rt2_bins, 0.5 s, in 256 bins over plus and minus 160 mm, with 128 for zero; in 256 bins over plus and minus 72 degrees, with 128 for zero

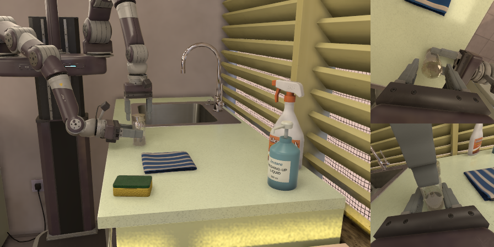R 428 306 962, 0 99 -17, 100 0 0, 47. L 430 309 1021, 0 0 -100, 4 -100 0, 66. Camera 1645 145 1315, -93 26 -26, 27 96 0

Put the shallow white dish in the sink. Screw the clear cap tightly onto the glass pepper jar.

0 128 128 128 128 128 128 149 127 128 128 128 128 128 147
